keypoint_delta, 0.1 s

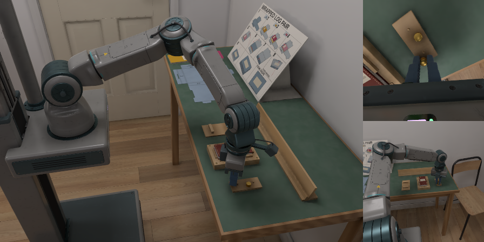R 152 687 618, 1 100 0, -28 0 -96, 13. Base. Camera 715, 0 61 79, 100 0 0

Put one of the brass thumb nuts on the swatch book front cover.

R502472505494500489507500511 B500500500
